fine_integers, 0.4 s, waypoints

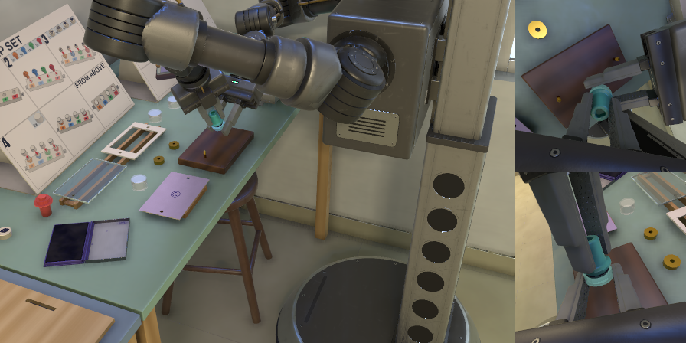R 395 104 73, 14 81 -57, 99 -17 0, 30. L 398 119 109, -7 -42 -90, -67 -66 36, 21. Base. Camera -150 1173 781, 32 -75 -57, -93 -37 -3
39536,10414,7252,-18001,-15194,-9353,2950,39806,11910,10911,25210,-9869,1292,2088,0,0,0

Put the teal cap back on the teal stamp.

39541,10558,7205,-18005,-15208,-9343,0,39845,12297,10452,23665,-9264,1631,25,12,0,1
